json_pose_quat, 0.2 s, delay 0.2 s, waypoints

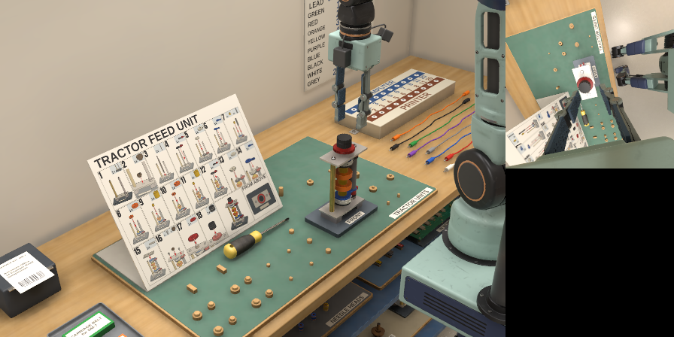R 405 -81 1090, 1 0 -100, -100 0 -1, 46. Base. Camera -379 981 1748, 62 -60 -52, -71 -70 -4
{"arm": {"position": [0.405, -0.081, 1.090], "rotation": [0.004, -0.708, 0.706, -0.001], "gripper": 0.046}, "base": [0.000, 0.000, 0.000]}

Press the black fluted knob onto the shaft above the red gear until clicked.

{"arm": {"position": [0.405, -0.080, 1.090], "rotation": [0.002, -0.706, 0.708, 0.001]}}
